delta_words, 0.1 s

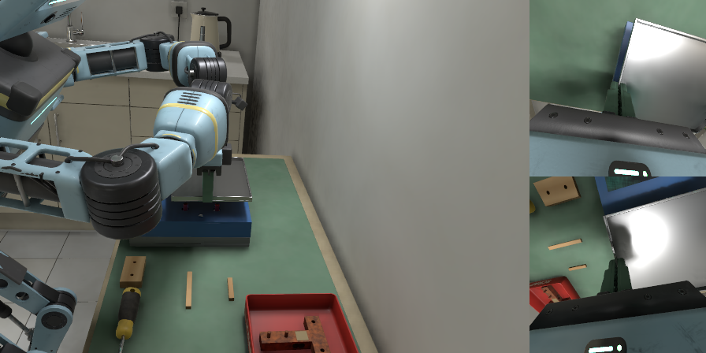R -78 452 822, 1 100 1, -13 -1 99, 3. L -106 451 1027, 1 100 0, 13 0 -99, 3. Base. Camera 1393, 4 43 90, 100 -9 0

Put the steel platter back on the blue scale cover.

R left 19 down 12 near 3 tipleft 1 close 2 L left 19 down 12 near 2 cw 1 close 3 B500500500
